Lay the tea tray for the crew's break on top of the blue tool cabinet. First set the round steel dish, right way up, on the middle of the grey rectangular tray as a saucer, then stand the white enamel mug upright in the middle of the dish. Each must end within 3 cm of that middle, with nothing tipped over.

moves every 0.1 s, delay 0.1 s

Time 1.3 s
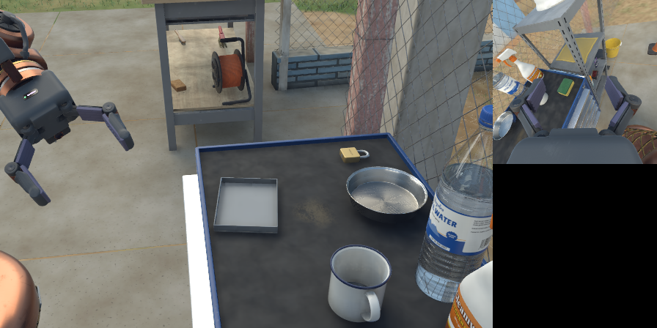C534 R458573362564535431423531444096e374523378

hold
R505503503500499500500
R514507508500497501500
R525513514501493502500
R535518520502490503500
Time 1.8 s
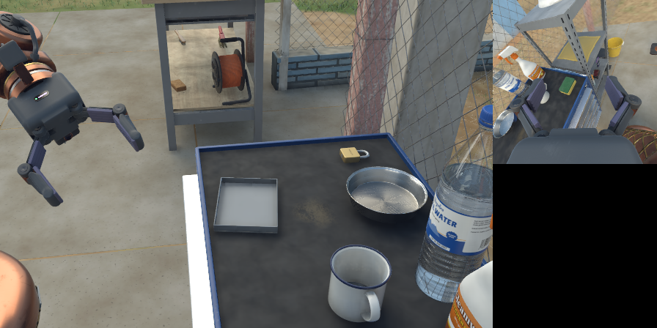C534 R462575365565536433424530442096e375523380

R542521525502487504500
R545524528502484505460
R546525528503481505460e525505512
R545524527504480505460
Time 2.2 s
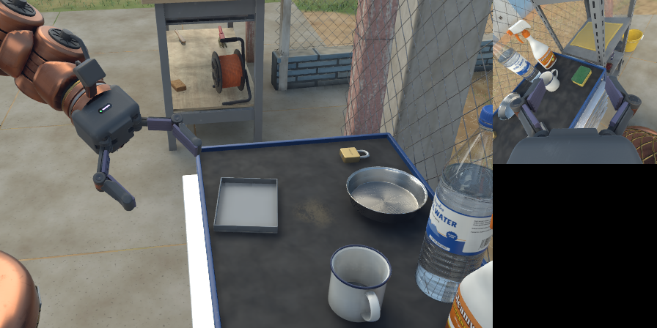C534 R479585375574541447434527430094e385525390

R544523526504480505460
R544523527503480505460
R543522527503479505460
R542522527504479506465
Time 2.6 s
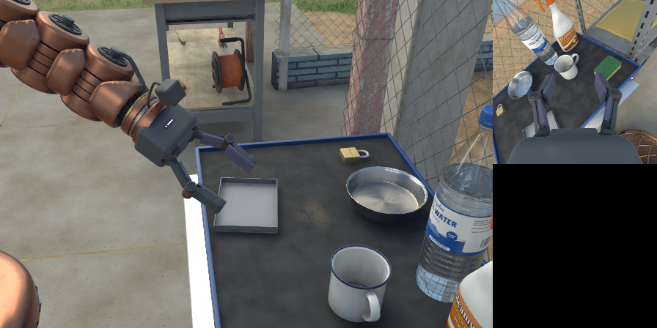C534 R498595386581549469452526416062e398527395

R538518523504481505500e531508506
R532515519503484504500e527509509
R527515518503486503500e525509507
R529514520503485503500e533506489
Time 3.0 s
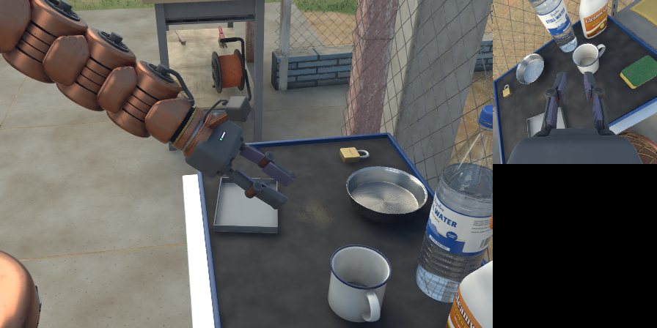C534 R514603396582556490471526408032e412531398

R536518523503483505500
R544520525503482505500
R546522525503482504500
R546521525503484503500
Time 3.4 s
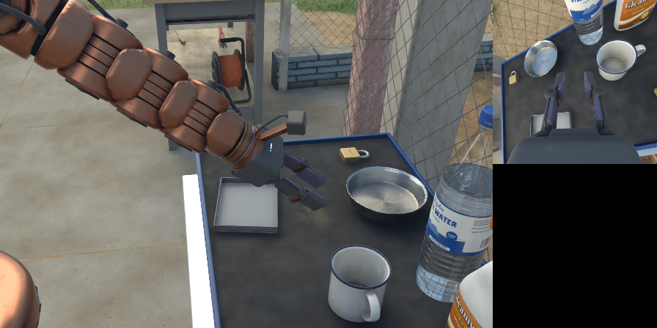C534 R529612406577562511491528404032e430535395

R546522525503485503500
R545522525502488502500
R543521522502492500500
R536519519
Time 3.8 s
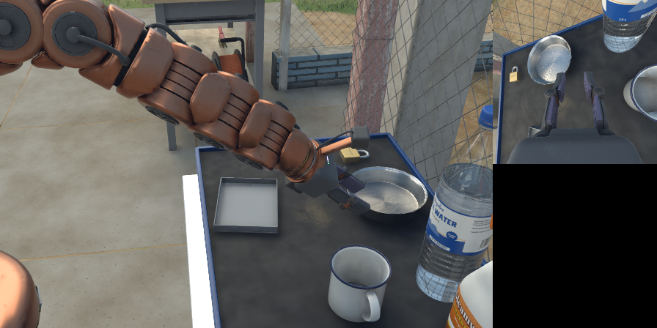C534 R548623417570566526507530405032e452545395

R527515513502498499500
R517508509
hold
hold
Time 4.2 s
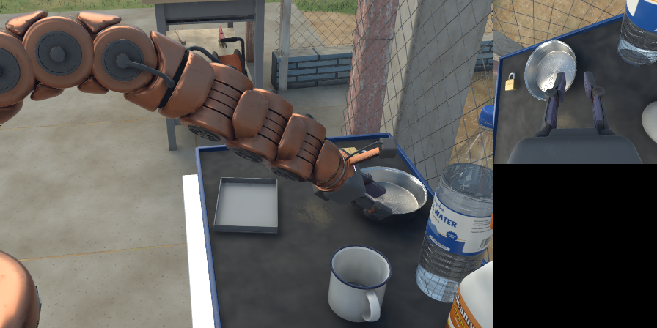C534 R557629421570566529509532406032e463554397

hold
R501500500
R502501500
R507506502
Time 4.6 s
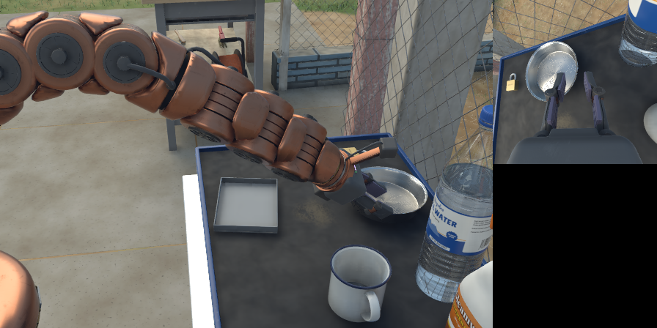C534 R557629422570565529510532406032e463555397

R513512504
R518516505
R519516506500500499490
R517516506
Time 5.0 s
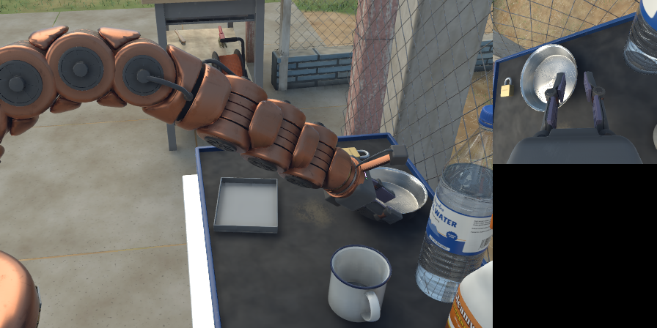C534 R563634424570565529510532406032e468559398

R514513507500500499469
R509507504
R505504501
hold
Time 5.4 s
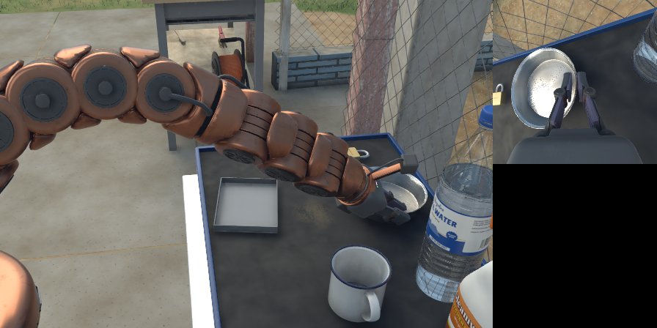C534 R568639426570565529510531406005e473566399

R501501501
hold
hold
R500496500
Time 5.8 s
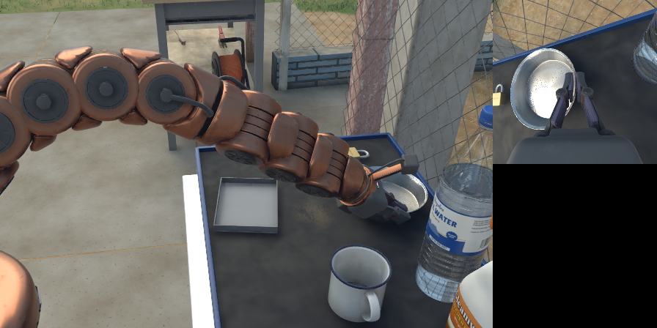C534 R568639426570565529510531406004e473566399

R499490500
R497481500
R496476500
R496477500
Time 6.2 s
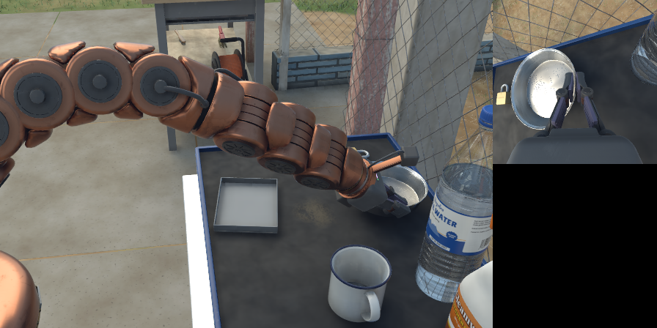C534 R567634426570565529510531405004e471564400

R497481500
R499489500
R500495500
hold
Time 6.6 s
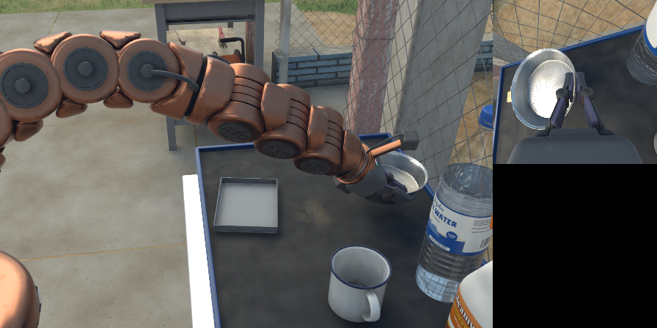C534 R566628426570565529510531405004e468560400

hold
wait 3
R501498500
hold
hold
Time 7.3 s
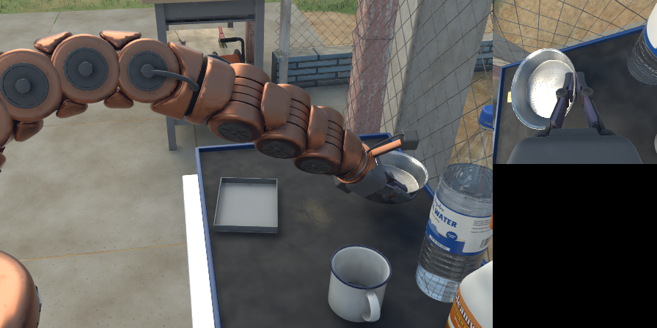C534 R566628426570565529510531405004e468560400

hold
R491498500
R480498500
R465498500501499501500
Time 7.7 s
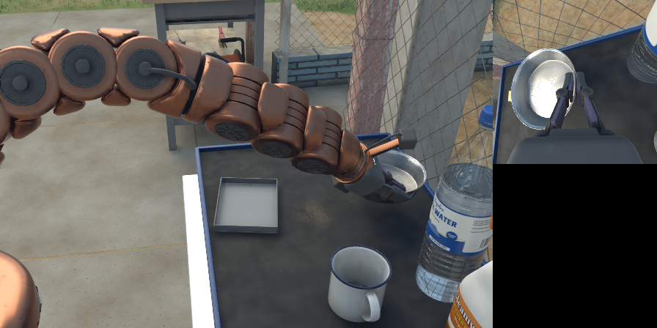C534 R564627426571564529510531406004e468559400

R455500499501498501500
R447498500501497501500e467476492
R444501501501497502500e463481498
R445499500501497501500e461483500
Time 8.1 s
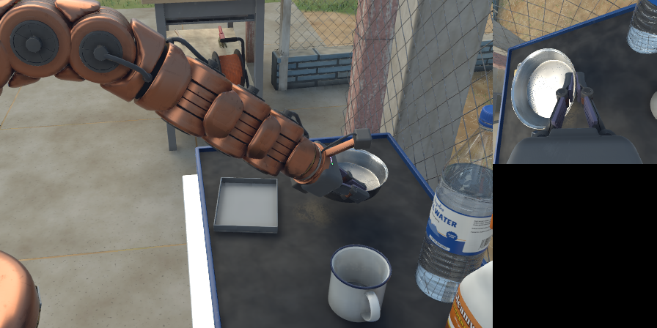C534 R546627425570564532513532406004e457550397

R445500500501496501500e460486506
R445500500501496501500e457489513
R447501499500497501500e457493515
R452504498500498502500e462496513
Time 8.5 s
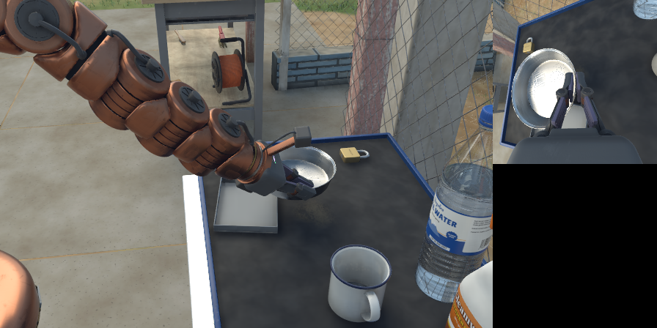C534 R522626425568564536518533407004e439544401

R459505500e468499512
R468512500501499501500e479505510
R476517500e487511511
R487518499e495514513
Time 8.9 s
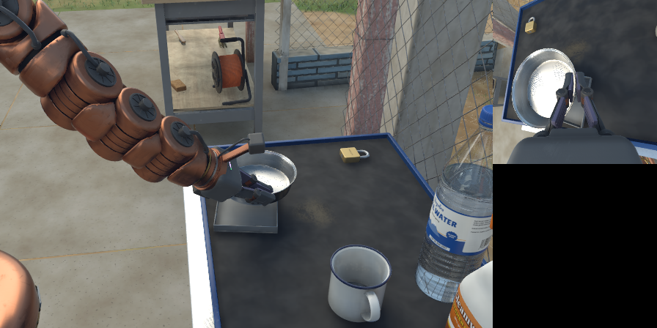C534 R507630425567564537520533408004e424545408

R493517500
R497514499
R499510499500500501521
R500505500
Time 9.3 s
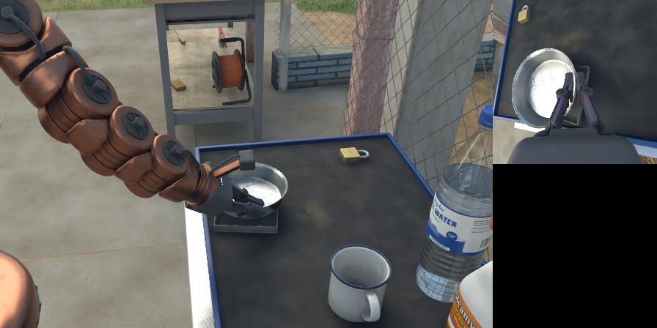C534 R504637425567565537519533408004e423551413

R500501500500500500500
R500500500
hold
hold
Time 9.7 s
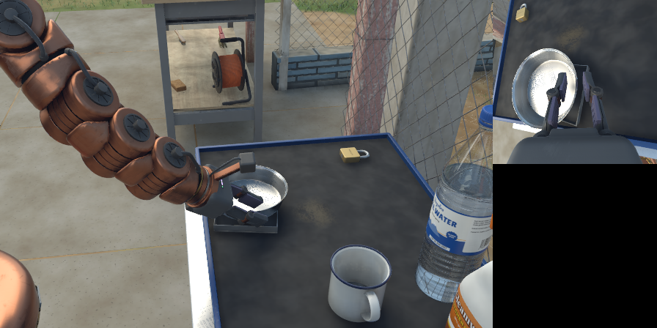C534 R504637425567565537519533407027e424552414

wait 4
R499501500
hold
hold
hold
R497491496
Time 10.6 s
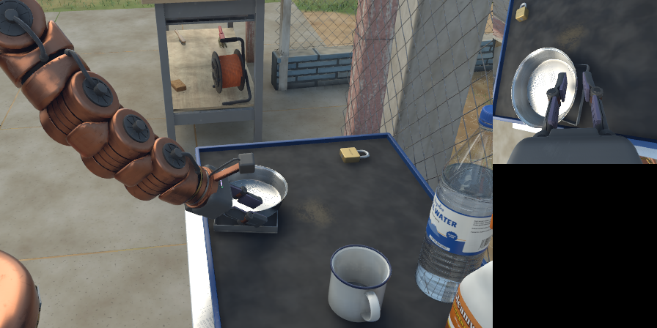C534 R504638425567565537519533407027e424552414

R494483492
R492477489499502500500
R493478488497504500540
R498481486496506500540
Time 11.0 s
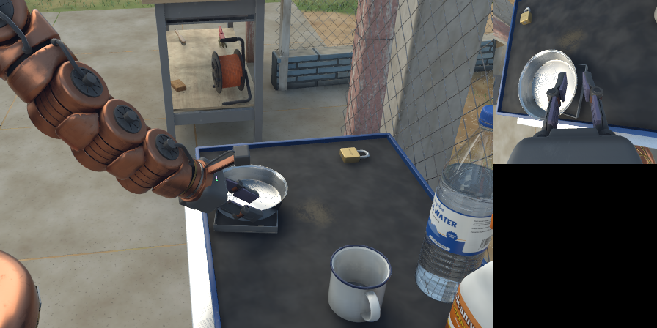C534 R502632422567565536518532407027e420546410

R504485483495507500540
R513489478494508500540
R519492473492510500540
R526495469490513500540
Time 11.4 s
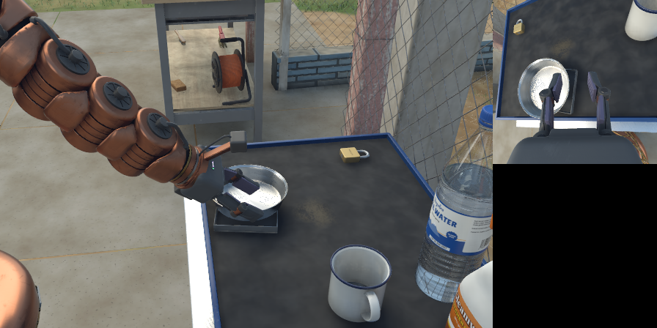C534 R503624415570567525510526404048e417539404

R530496467489515500539
R533498466489516499500
R533500465489516499500
R535501466489515499500
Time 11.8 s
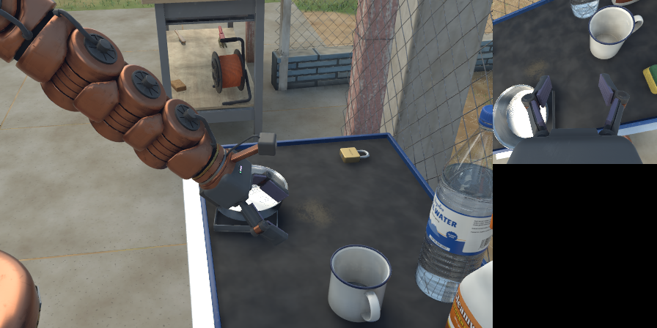C534 R516623401572569502491512401083e426537399

R533501466491513499500
R527501474494507499500
R517501483
R509501491499501499500
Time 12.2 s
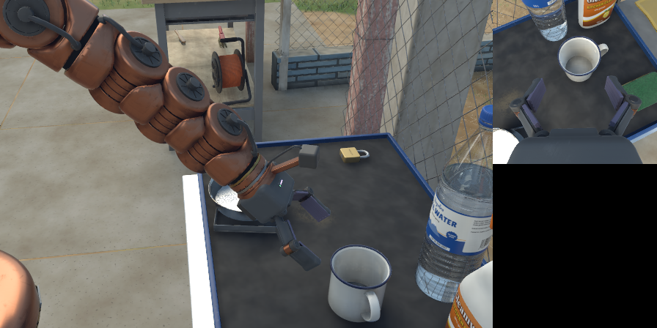C534 R529623388571568482475501403096e439540397

hold
hold
hold
R504508499
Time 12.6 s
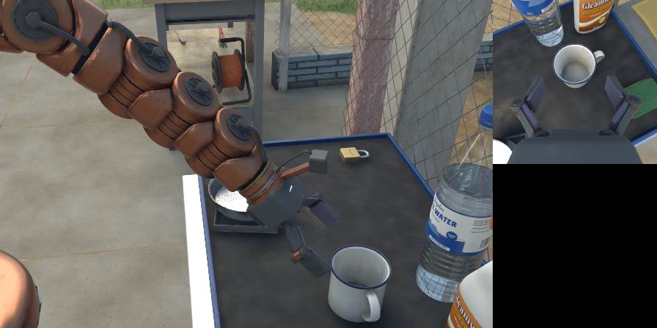C534 R531623386572567481474500403096e440541397

R509516498
R515522497
R518523496
R518521496
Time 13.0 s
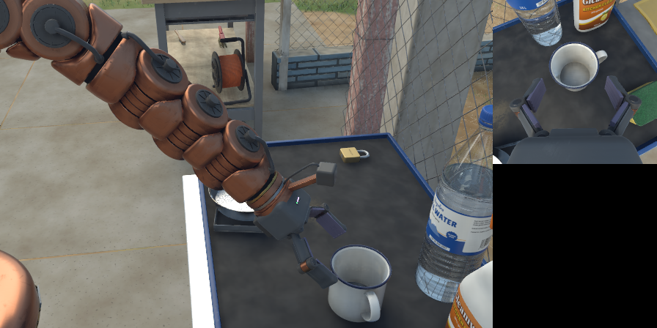C534 R535629385571567481474500403096e445546399

R516518495
R514514495
R512510497500500499460
R508506498500500499460
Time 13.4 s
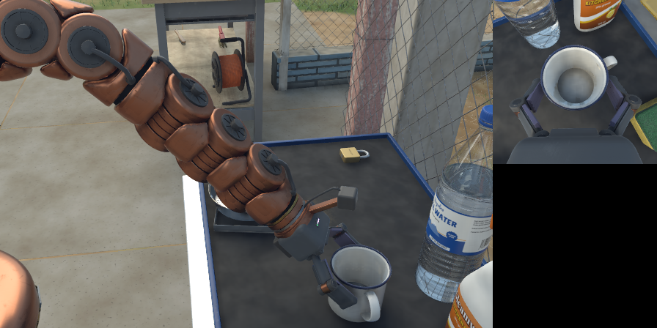C534 R542637384571567481474500403096e453553400

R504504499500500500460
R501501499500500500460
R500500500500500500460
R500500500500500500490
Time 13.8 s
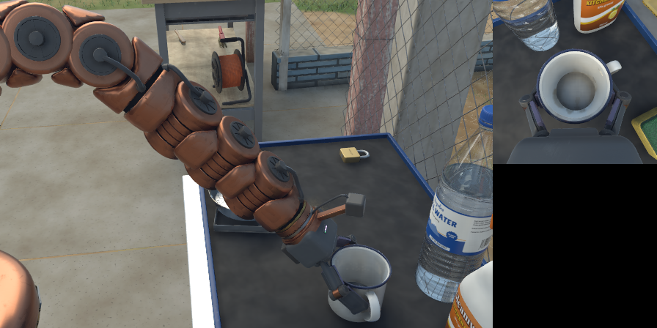C534 R544638383571567481474500403081e455555401

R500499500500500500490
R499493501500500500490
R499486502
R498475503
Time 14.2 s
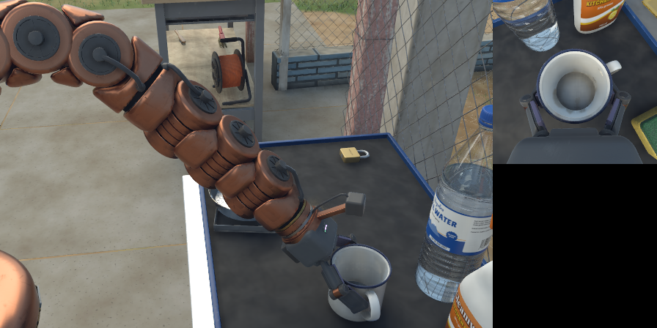C534 R544637383572567481474500403081e455554400

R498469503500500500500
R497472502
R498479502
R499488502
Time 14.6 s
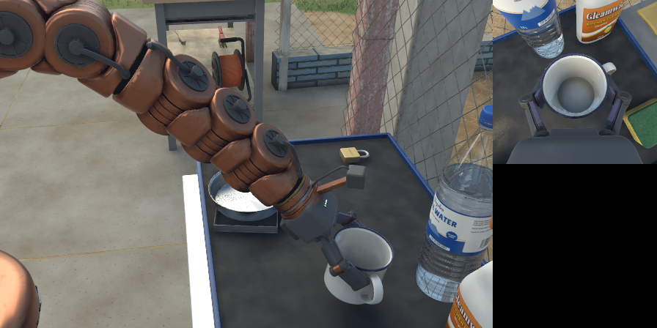C534 R543626384572567481474500403083e452546393

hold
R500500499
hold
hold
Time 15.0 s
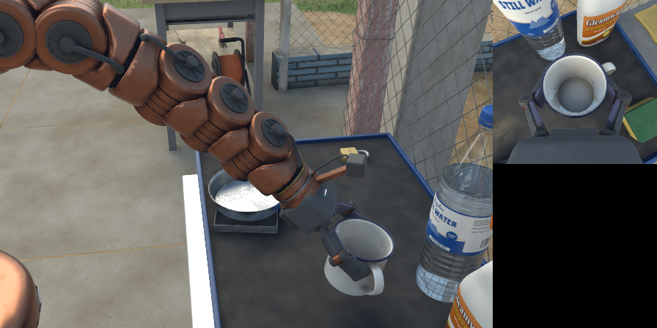C534 R543623385572567481474500403083e451544392

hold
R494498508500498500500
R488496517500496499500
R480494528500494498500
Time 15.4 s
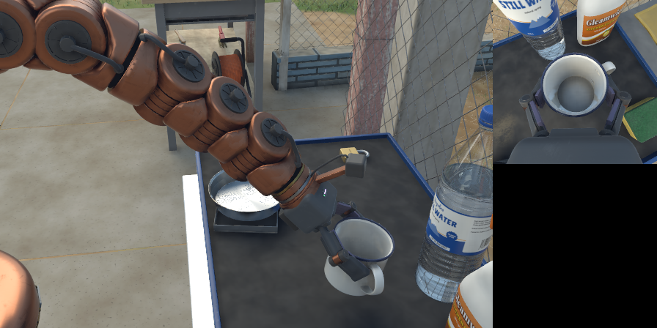C534 R542623386572567482475500403082e450544392

R476494537500491498500
R472491542500488497500
R470491545500485497500
R469492545500484497500
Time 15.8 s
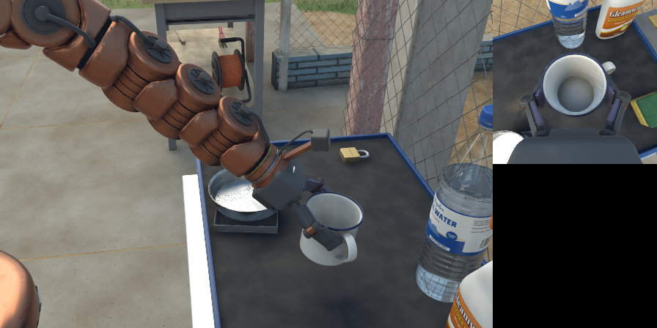C534 R533621400576564490487500401081e438542404

R470491545500484497500
R469492545501485497500e462504524
R469492546501485497500e462505521
R469492545500486498500e464504518
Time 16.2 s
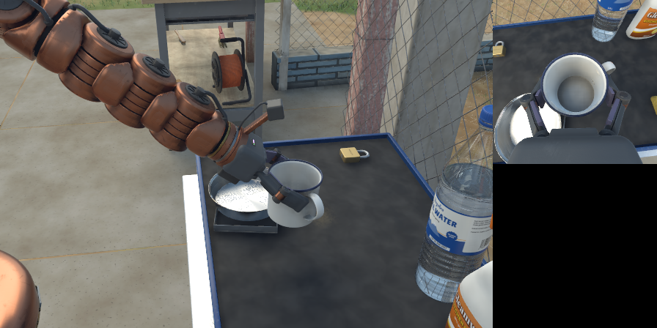C534 R520617418580560507509500400081e420544418

R470493544500488498500e467503515
R474497540500492499500e473502514
R478502533e478504514
R484512524500498500500e484514518
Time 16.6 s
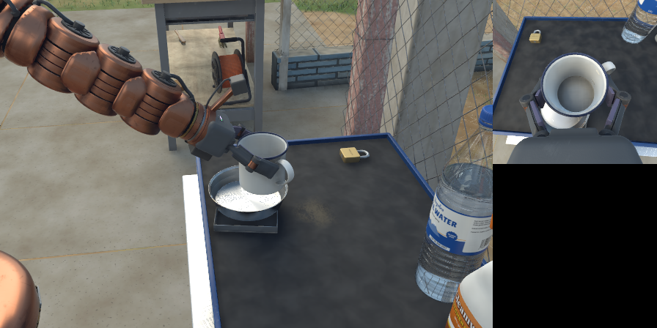C534 R507615436580557520525499403081e406547426

R489520516e488524521
R495522507e493527519
R498520503e497523513
R499511501
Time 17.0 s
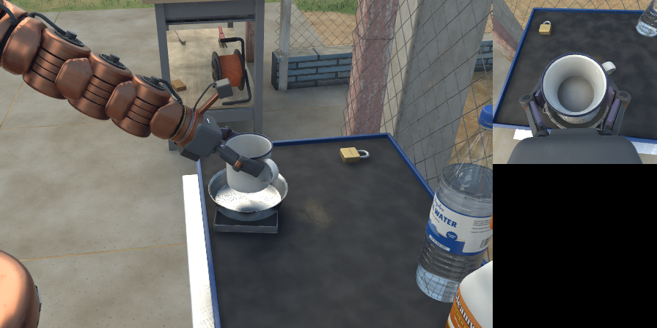C534 R502622443580556521526499403081e400556434

hold
R500499500
hold
hold
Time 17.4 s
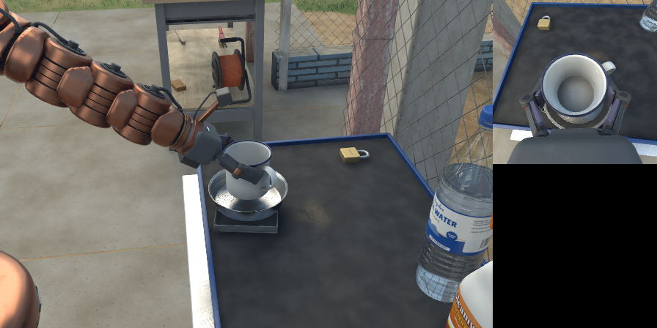C534 R502625444580557521526500403081e400559436

R499505500
R498511500e499512506
R498513500e500512506
R499511500500500500515e502508504
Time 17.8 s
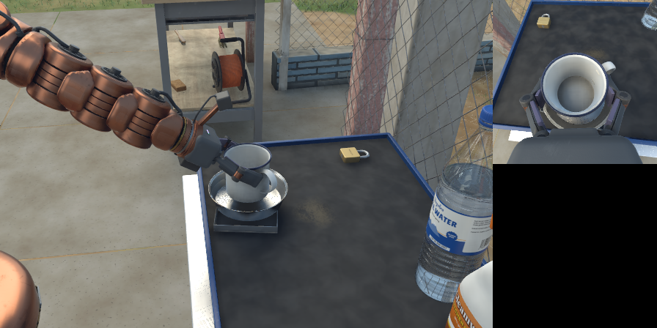C534 R502627444580557521526499403081e399562437

R500507500
hold
hold
hold
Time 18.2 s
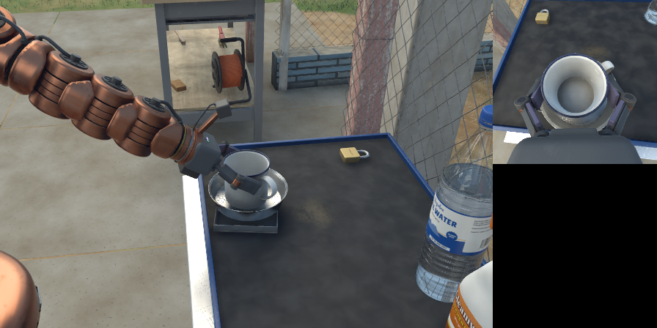C534 R502630444580556521526499403093e400565438

hold
hold
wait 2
Re503494498
hold
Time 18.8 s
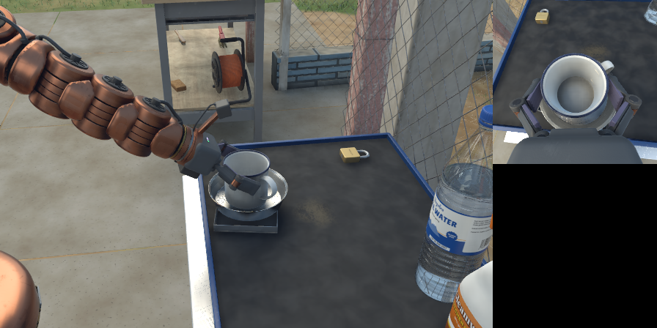C534 R502630444580557521526499404096e400565438

R499500499e504492496
R493496498
R487490496
R480484494
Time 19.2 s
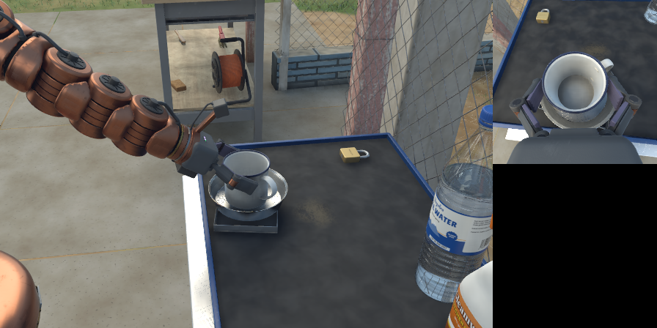C534 R500629443580557522526500404096e400561437

R475479493
R472473493
R472468493
R473463493
